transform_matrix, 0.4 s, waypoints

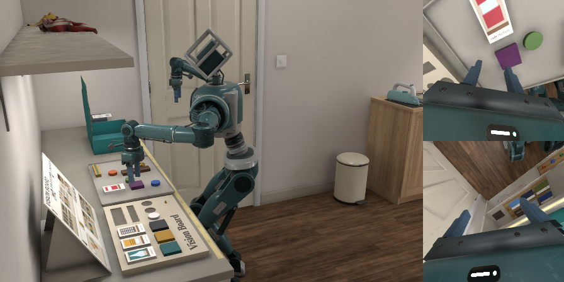R 280 -360 204, 0 0 -100, 0 100 0, 110. L 344 481 68, 0 0 -100, -20 -98 0, 50. Base. Camera -95 2038 767, 7 -94 -33, -100 -7 -2
right matrix: -1.000 -0.001 0.000 0.280 -0.001 1.000 -0.001 -0.360 0.000 -0.001 -1.000 0.204; gripper: 0.110
left matrix: 0.979 -0.204 -0.002 0.344 -0.204 -0.979 0.004 0.481 -0.003 -0.004 -1.000 0.068; gripper: 0.050
base: 0.000 0.000 0.000

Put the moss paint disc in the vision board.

right matrix: -1.000 -0.001 0.000 0.280 -0.001 1.000 0.000 -0.360 0.000 0.000 -1.000 0.204
left matrix: 0.970 -0.243 -0.006 0.391 -0.243 -0.970 0.001 0.391 -0.006 0.000 -1.000 0.062
